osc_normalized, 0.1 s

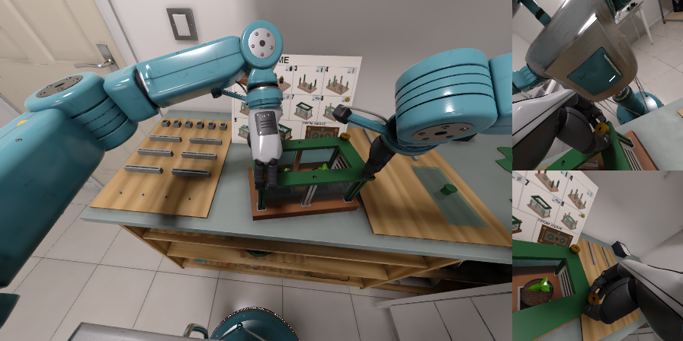R 464 -217 976, 0 0 -100, 74 -67 0, 21, tips 15 29 125, 25 65 126, 6 64 125. L 419 19 974, -1 -1 -100, 96 28 -1, 20, tips 15 -28 124, 25 -63 126, 6 -64 125. Base. Head 6 49. Camera 191 8 1254, 66 7 -75, 10 -100 0

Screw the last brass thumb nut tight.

[0.000, 0.000, 0.000, 0.000, 0.000, 0.000, 0.49, 0.000, 0.000, 0.000, 0.002, 0.010, 0.001, 0.000, 0.013, 0.000, 0.000, 0.000, 0.000, 0.000, 0.000, 0.000, 0.49, 0.000, 0.000, 0.000, 0.000, -0.010, 0.000, 0.000, -0.013, 0.000, 0.000, 0.000, 0.000, 0.000, 0.000]
